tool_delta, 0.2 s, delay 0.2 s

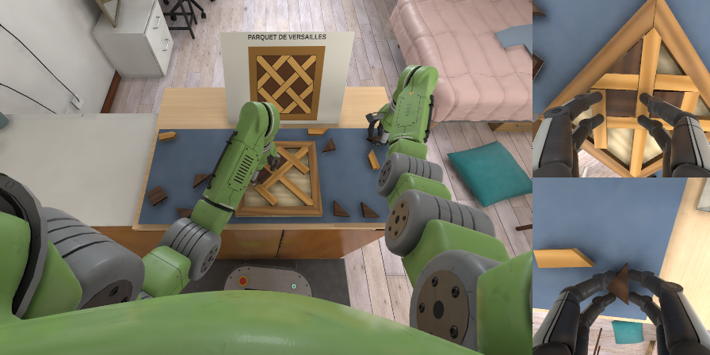R 395 722 501, 0 100 0, -17 0 99, 16, tips 18 -15 147, 18 17 147, -18 18 147, -18 -16 147. L -17 692 353, 0 100 0, 69 0 72, 51, tips 18 33 147, 18 -34 147, -18 -34 147, -18 33 147. Base. Head 5 64. Camera 755, 0 90 43, 100 0 0

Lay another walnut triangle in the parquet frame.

R506500479500500500484t500509496i500486494m500487495r500514494 L542486493500500445507t500504500i500498500m500497500r500504500
